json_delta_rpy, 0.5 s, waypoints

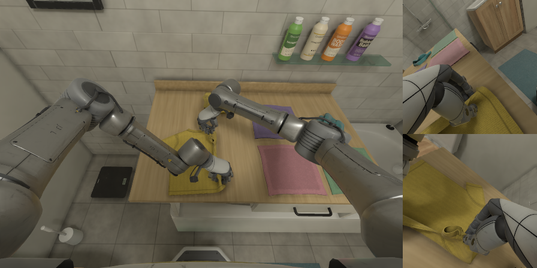R 656 -25 953, 0 -25 -97, 1 97 -25, 0, tips 18 48 132, 18 62 136, 6 58 135, -11 54 131. L 451 -58 876, 0 0 -100, 0 100 0, 12, tips 17 -41 131, 24 -67 134, 6 -72 134, -11 -70 131. Base. Head 0 52. Camera 133 32 1610, 61 -2 -79, 0 -100 2

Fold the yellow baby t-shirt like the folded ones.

{"right": {"position": {"x": 0.0, "y": -0.3, "z": -0.1}, "thumb": {"thumb_x": 3.0, "thumb_y": 27.1, "thumb_z": -15.0}, "index": {"index_x": 3.3, "index_y": -23.5, "index_z": -10.2}, "middle": {"middle_x": 0.0, "middle_y": -8.0, "middle_z": -4.3}}, "left": {"position": {"x": 0.5, "y": 5.6, "z": -0.6}, "grip": 0.01, "thumb": {"thumb_x": -0.7, "thumb_y": -6.1, "thumb_z": -0.8}, "index": {"index_x": -0.1, "index_y": 5.6, "index_z": 0.0}, "middle": {"middle_x": 0.0, "middle_y": 4.9, "middle_z": 0.0}, "ring": {"ring_x": 0.0, "ring_y": 5.7, "ring_z": 0.0}}}
